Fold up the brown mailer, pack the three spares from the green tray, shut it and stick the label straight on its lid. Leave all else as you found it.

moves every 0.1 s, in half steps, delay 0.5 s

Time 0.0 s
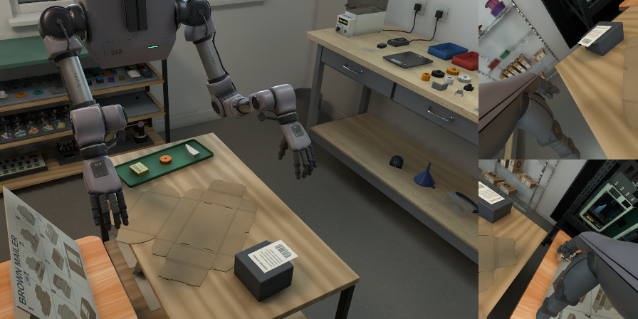C533 R427689476500600500550500413096t515488623i526605624m505606625r484606622l460602603e395686559 L548707559500600500451500587096t515512623i526395624m505394625r484394622l460398603e494693640

hold
R500496500 L500496500
R500486500e500486500 L500486500e500486500
R500472500e500472500 L500472500e500472500
R500460500e500460500 L500460500e500460500
R500452500e503456497 L500454500e501458499
R500448500e503454494 L500450500e503456497
R501452499e501456499 L501452499e501456499
R500456500e500458500 L500456500e501458499
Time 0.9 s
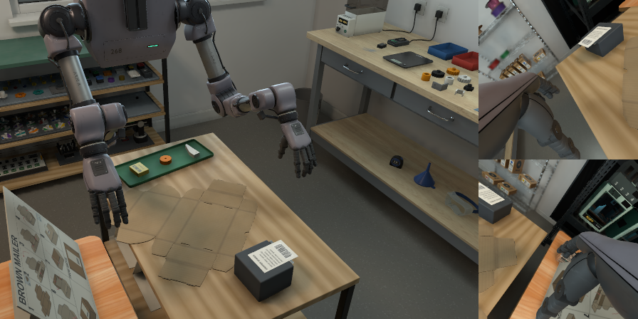C533 R427686476500600500550500413096t515488623i526605624m505606625r484606622l460602603e395683559 L548704559500600500451500587096t515512623i526395624m505394625r484394622l460398603e495690640

R500462500e499460501 L500460500e500460500
R500462500e499460501 L500460500e500458500
R500460500e499458501 L500460500e499458501
R500456500e500456500 L500458500e500456500
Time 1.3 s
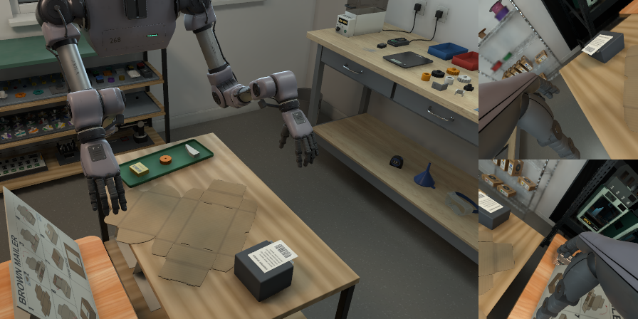C533 R427675476500600500550500413096t515488623i526605624m505606625r484606622l460602603e395674559 L548694559500600500451500587096t515512623i526395624m505394625r484394622l460398603e495681640

R500456500e500456500 L500456500e500456500
R500456500e500456500 L500456500e500456500
R500458500e500458500 L500458500e500458500
R500460500e500458500 L500460500e500458500
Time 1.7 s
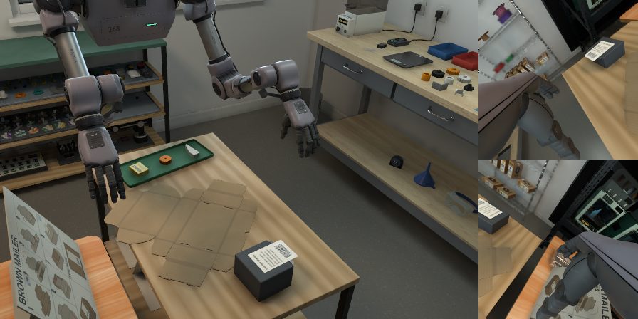C533 R427667476500600500550500413096t515488623i526605624m505606625r484606622l460602603e395665559 L548685559500600500451500587096t515512623i526395624m505394625r484394622l460398603e495672640

R500468500e497462503 L500468500e497460503
R500480500e496472504 L500480500e496468504
hold
hold
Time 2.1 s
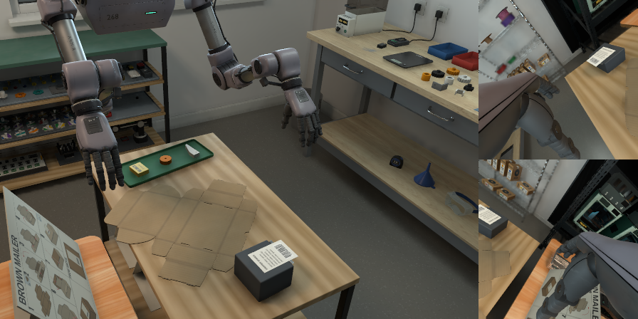C533 R427659476500600500550500413096t515488623i526605624m505606625r484606622l460602603e395658559 L548677559500600500451500587096t515512623i526395624m505394625r484394622l460398603e495665640

hold
hold
L500498500
R502504489491500498500t500502501i500498501m500497500r500497500l500498501 L505502486493500499500t500498501i500502501m500503500r500503500l500502501
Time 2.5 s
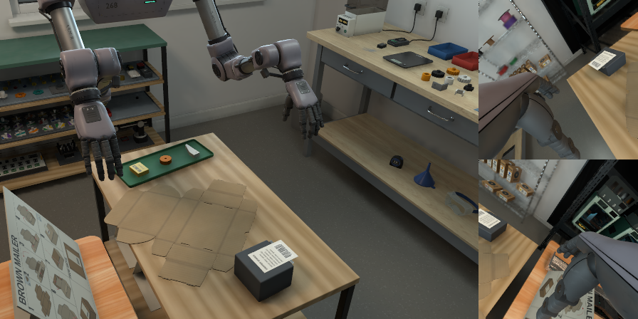C533 R427653476500600500550500413096t515488623i526605624m505606625r484606622l460602603e395650560 L548671559500600500451500587096t515512623i526395624m505394625r484394622l460398603e494656640

R510514457473502488500t500506501i499494501m500494500r501494500l501496502 L518508451476498494500t500494501i499506501m500506500r501506500l501504502
R514522431455502481500t500509501i499491501m500491500r501491500l501494503 L528514425461496489500t500491501i499509501m500509500r501509500l501506503
R514518429448500479500t500510501i499490500m500490500r501490500l501494503 L531512420453496486500t500490501i499510500m500510500r501510500l501506503
R510510439445500480500t500510500i499491500m500489500r501490500l501494503 L531506422451496485500t500490500i499509500m500511500r501510500l501506503
R507502452445500477500t500510500i499491500m500489500r501490500l502493503 L528500431451496485500t500490500i499509500m500511500r501510500l502507503
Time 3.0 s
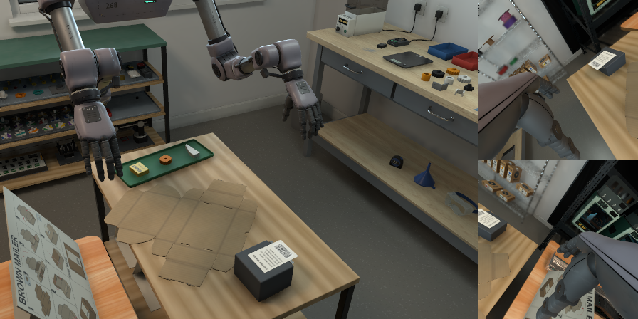C533 R427653476500600499550499413096t515488623i526605624m505606625r484606622l460602603e395650560 L548671559500600499451501587096t515512623i526395624m505394625r484394622l460398603e494656640

R501498463444498475500t500511500i499490500m500489500r501490500l502492502 L524496438451494485500t500489500i499510500m500511500r501510500l502508502
R498494476445496477500t500511500i499489500m500490500r501489500l502491501 L521492451453492483500t500489500i499511500m500510500r501511500l502509501
R494488489445496477500t500511500i499489500m500490500r501489500l502490500 L517490458451492482500t500489500i499511500m500510500r501511500l502509500
R487484502445494477500t500510500i499490500m500489500r501489500l502491500 L514488467453492481500t500490500i499510500m500511500r501511500l502509500
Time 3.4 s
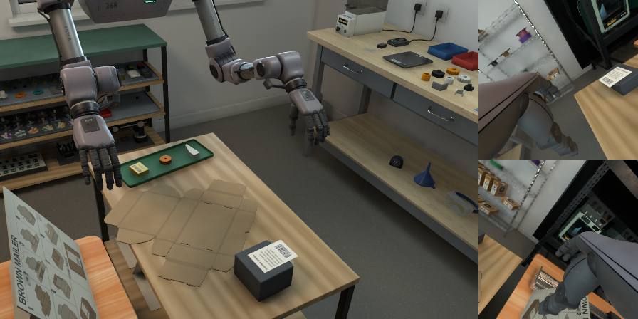C533 R431656462512594469547467418080t515499625i525594626m505595625r485595622l462595607e388654565 L554673543508596472450528582080t515501625i525406626m505405625r485405622l462405607e491657637

R482484516445494477500t500509500i499490500m500489500r501490500l502491500 L509486476454492482500t500491500i499510500m500511500r501511500l502510500
R480482531445492477500t500509500i499494500m500495500r500495500l502490500 L504484484454490482500t500491500i499506500m500505500r500505500l502510500
R485484546450488484500t500503500i499494500m500495500r500495500l501495500 L498484493458492480500t500497500i499506500m500505500r500505500l501505500
R501490561459480497500t500504500m500496500r500496500l501495500 L486484495467498477500t500496500m500504500r500503500l501505500
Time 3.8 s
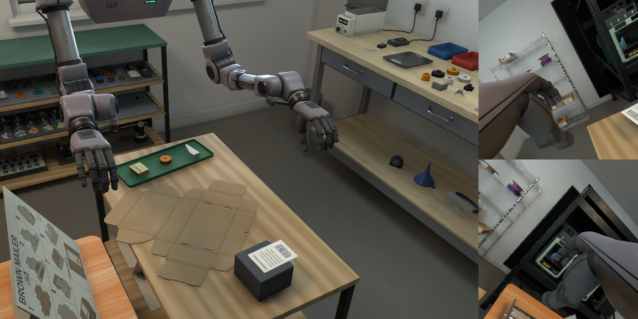C533 R432654453527572436540431439053t515512625i524581626m505581625r486581622l464584609e380658572 L560671530520579443452559565053t515488625i524419626m505419625r486419622l464416609e488658635

R525506570474472514500t500502499i500497499m500499499 L468486490479506478500t500498499i500503499m500501499r500503500
R544532573490466526500t501511497i500494498m500497499 L448492479492516479500t500489497i499506498m500503499
R551558572504466534500t500502500i500500499m500499500 L437504471505524480500t500498500i500500499m500501500
R549580570513470539500t500503500i500498500m500499500 L429522467516528485500t500497500i500502500
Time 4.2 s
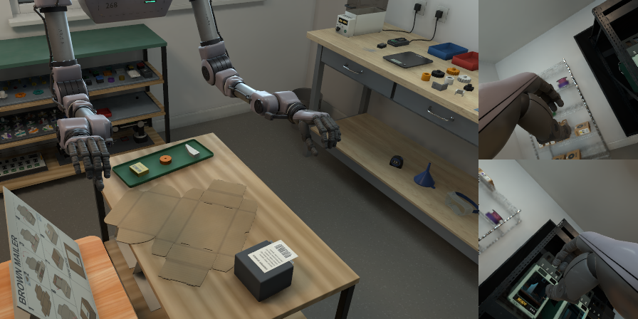C533 R429650456538542418530410468032t515523625i523570626m505570625r487571622l467573609e375660577 L562668524531557424457580542033t515477625i523430626m505430625r487430622l467427609e485658633

R545594569517474540500t500508498i500496499m500498499 L425538466524528492500t501492498i500504499m500502499
R537604569520476540500t499498501i500502501m500500501 L421552468528528493500t500502501i500498501m500500501
R525610570524478539500m500501501 L420560469532528494500
R516606572524478536500 L421566476532526497500
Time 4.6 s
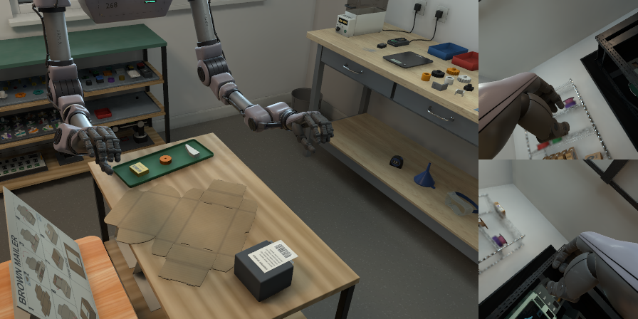C533 R435652472552531420543410493019t516530623i522564624m505567625r487567622l468568609e367662584 L554665521534538414474592531020t515470623i522436624m505434625r487433622l468432609e481658630

R509604579525474532500t500497500 L420574481534526499500
R503592588525466526500 L423580489535524500500m500500499
R498584596526462522500 L428582493535520500500
R490580602529462519500 L428584501538518500500
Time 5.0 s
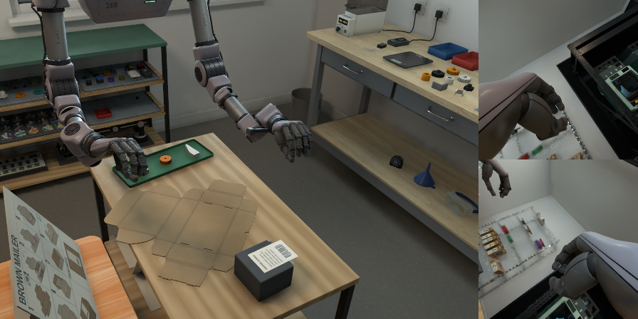C533 R443671485552552433566425493014t515534623i522562624m505565625r487567622l468568609e365662587 L539672515522549416487587547015t516466623i522438624m505435625r487433622l468432609e480658628

R481578603531464520500 L430586508537518501500
R474574604532466521500 L431584515535518503500
R467570603532468521500 L431582521535518503500
R457566602533470523500 L433582528537518504500
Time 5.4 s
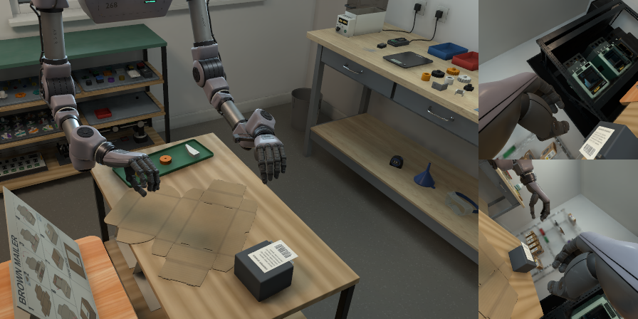C533 R445695505548576456584445498024t515527624i522566625m505567625r487567622l468568609e359662590 L520690510508571430501570571023t515472625i522434625m505434625r487433622l468432609e478658627

R461554586531476520500 L446572529531514504500
R476530549517486511500 L472538515517508502500
L493510505
hold
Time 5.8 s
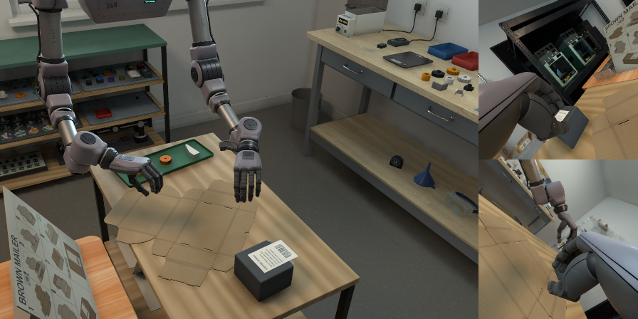C533 R441711528544589485590457509024t515527624i522566625m505567625r487567622l468568609e356662594 L504708513499587450510550586024t515472625i522434625m505434625r487433622l468432609e476658626

R501498499501500501500
R500500500
hold
B500501499
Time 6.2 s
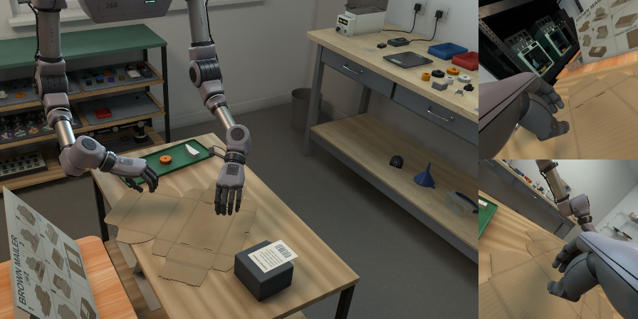C533 R434721543534594505592465516024t515527624i522566625m505567625r487567622l468568609e354662595 L494721518494594466517534592024t515472625i522434625m505434625r487433622l468432609e476658625

B500504495
B500508489
B501513481
B501519474
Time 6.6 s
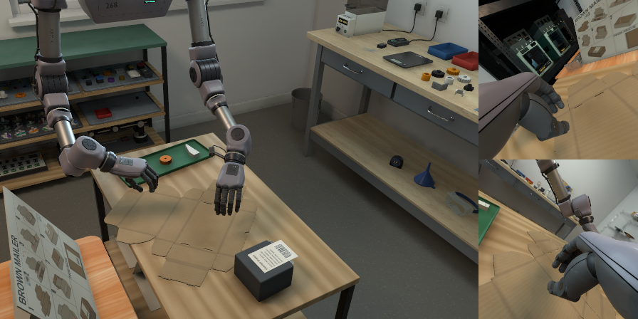C533 R434721543534594506593466516024t515527624i522566625m505567625r487567622l468568609e354662595 L495721518494594466517534592024t515472625i522434625m505434625r487433622l468432609e476658625

B502524468
B502528461
B503532454
B503537448
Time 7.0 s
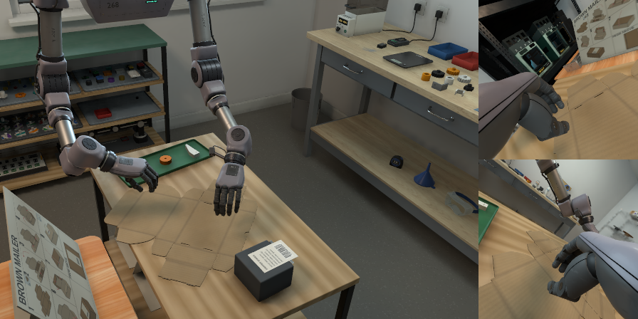C533 R434721543534594505593466514024t515527624i522566625m505567625r487567622l468568609e355662596 L494721517493594466519534592024t515472625i522434625m505434625r487433622l468432609e477658625

B504541443
B504544439
B505548433
B505550430
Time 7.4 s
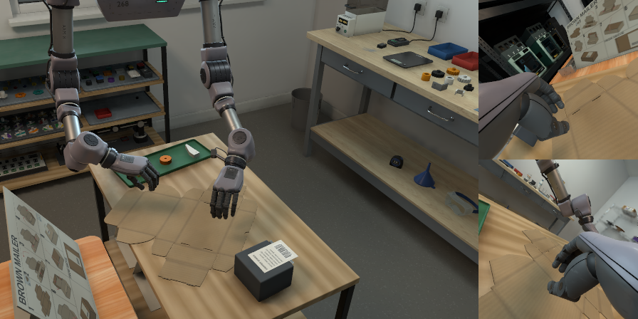C533 R435721546534594501594466502024t515527624i522566625m505567625r487567622l468568609e363662609 L491721513489594468530534589024t515472625i522434625m505434625r487433622l468432609e488658622

B505554425
B506555422
B507557420
B507560416
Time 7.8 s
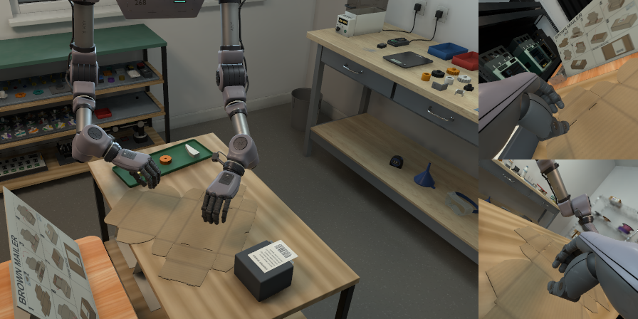C533 R436721550534594495593466485024t515527624i522566625m505567625r487567622l468568609e377662625 L486721507484594470546534582024t515472625i522434625m505434625r487433622l468432609e502658615

B507561415
B507560416
B507561415
B507562413
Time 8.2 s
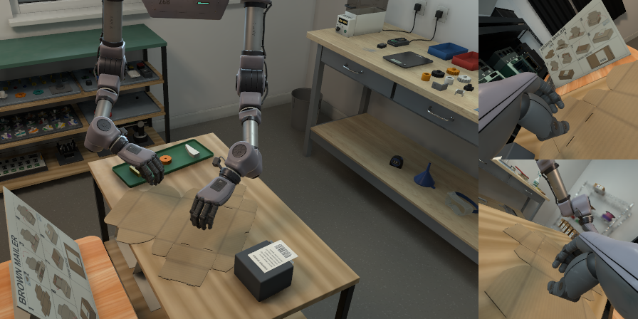C533 R439721555532594487587466465024t515527624i522566625m505567625r487567622l468568609e399662641 L477721502477594475563534570024t515472625i522434625m505434625r487433622l468432609e518658603

B507561414
B507559418
B507559418
B506556422
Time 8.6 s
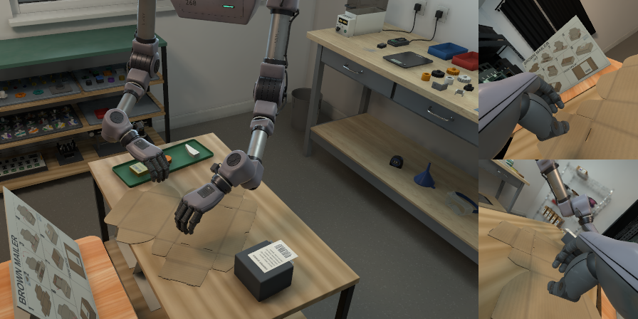C533 R444721559528594480575466444024t515527624i522566625m505567625r487567622l468568609e426662653 L467721498471594481579534551024t515472625i522434625m505434625r487433622l468432609e532658585

B506554423
B506552427
B505549431
B504546436
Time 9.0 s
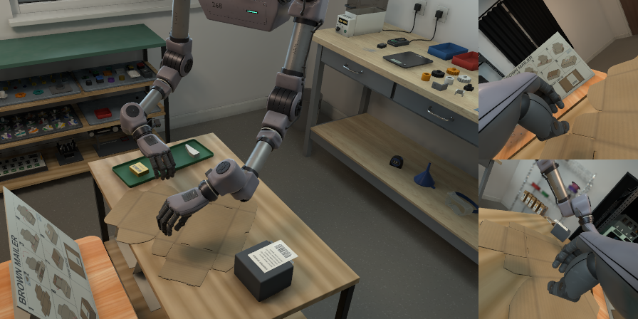C533 R449721562522594473559465427024t515527624i522566625m505567625r487567622l468568609e456662657 L457721497468594489589534530024t515472625i522434625m505434625r487433622l468432609e541658565

B504543440
B503539446
B503534451
R498500501 B502530458
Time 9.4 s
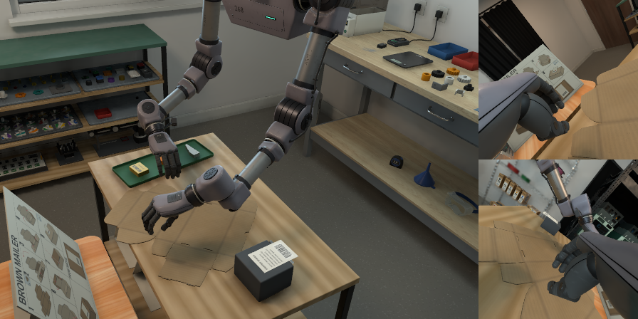C533 R454721563516594470543465417024t515527624i522566625m505567625r487567622l468568609e475662656 L449721498466594495593534512024t515472625i522434625m505434625r487433622l468432609e544658551

B502526464
B501522470
B501516477
B501511484
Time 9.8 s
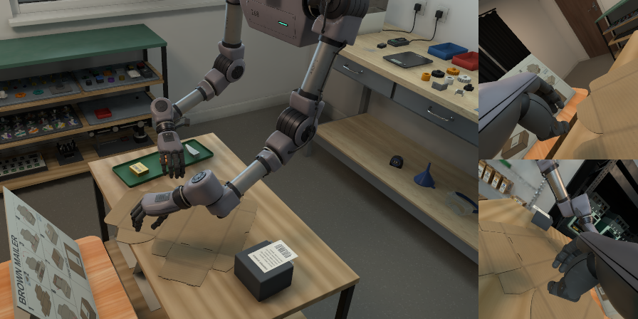C533 R458721563510594467527465410024t515527624i522566625m505567625r487567622l468568609e500662649 L441721500466594502594534494024t515472625i522434625m505434625r487433622l468432609e545658532

B500506492
hold
hold
hold
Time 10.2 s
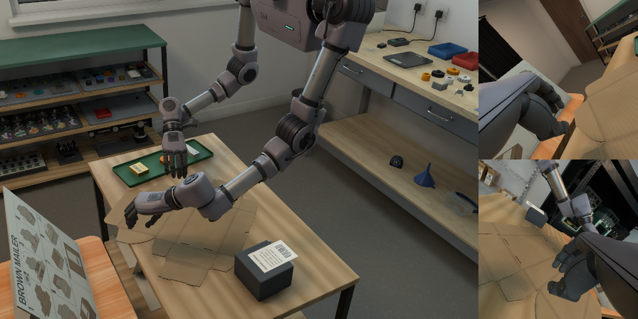C533 R460721563507594466519466408024t515527624i522566625m505567625r487567622l468568609e508662646 L438721502466594505593534486024t515472625i522434625m505434625r487433622l468432609e544658525

hold
hold
R500520497 L499520499
R498540496 L497540497
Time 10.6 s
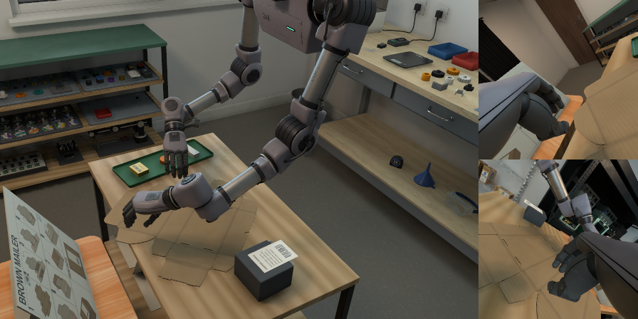C533 R461721563506594466517466408024t515527624i522566625m505567625r487567622l468568609e511662644 L437721502466594506593534484024t515472625i522434625m505434625r487433622l468432609e544658523

R498548496 L496548496
R500550497 L497550497
R499548499 L499548499
R500546500 L500546500
